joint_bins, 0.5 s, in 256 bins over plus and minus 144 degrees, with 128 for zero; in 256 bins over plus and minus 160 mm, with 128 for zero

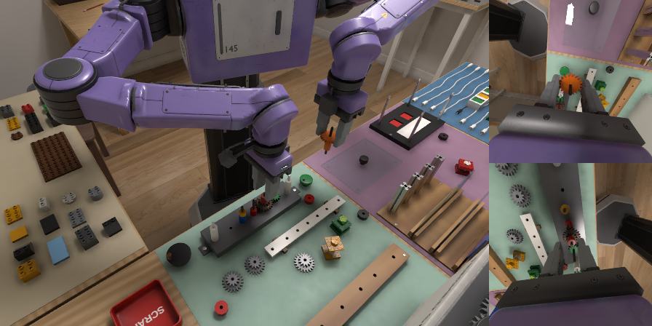R joints 84 36 86 111 -65 -103 -2, 434 -77 893, 0 0 -100, -94 -33 0, 30. L joints 126 35 57 123 -47 -79 27, 386 98 965, 0 0 -100, 95 33 -1, 42. Torso joints 746. Base. Camera 829 -254 1404, -67 22 -71, 31 95 0

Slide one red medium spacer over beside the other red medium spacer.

127 128 127 127 126 130 127 81 128 128 128 128 128 128 128 88 128 128 128 128
